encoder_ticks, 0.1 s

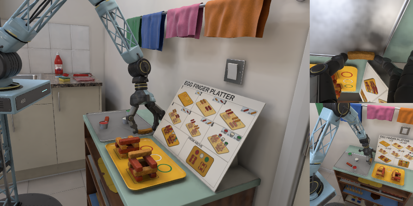R joints -1 36 5 114 -38 29 12, 693 -20 895, 13 -25 -96, 90 43 1, 72, tips 0 -49 176, 30 125 157, 0 46 179, -30 124 157. Torso joints 518. Camera 673 -961 1277, 6 96 -27, 100 -5 5
2040,2459,2104,3340,1612,2382,2189,72,0,-49,176,30,125,157,0,46,179,-30,124,157,518

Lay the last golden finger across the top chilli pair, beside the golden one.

2052,2428,2119,3345,1630,2406,2168,68,0,-47,175,30,123,159,0,45,178,-30,122,160,519
